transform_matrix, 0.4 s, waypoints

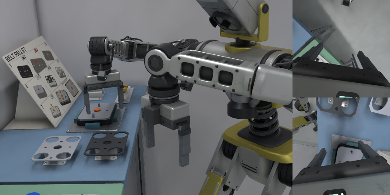R 327 -342 933, 0 0 -100, 96 -28 0, 102. L 437 128 982, 0 0 -100, 0 100 0, 110. Base. Camera 919 752 1373, -54 -78 -32, -81 59 -5
right matrix: 0.277 0.961 0.005 0.327 0.961 -0.277 0.000 -0.342 0.001 0.004 -1.000 0.933; gripper: 0.102
left matrix: -1.000 -0.001 0.001 0.437 -0.001 1.000 0.001 0.128 -0.001 0.001 -1.000 0.982; gripper: 0.110
base: 0.000 0.000 0.000

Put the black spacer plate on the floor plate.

right matrix: -0.181 0.984 0.001 0.382 0.984 0.181 0.001 -0.245 0.000 0.001 -1.000 0.928
left matrix: -1.000 -0.001 0.000 0.437 -0.001 1.000 0.000 0.128 0.000 0.000 -1.000 0.982
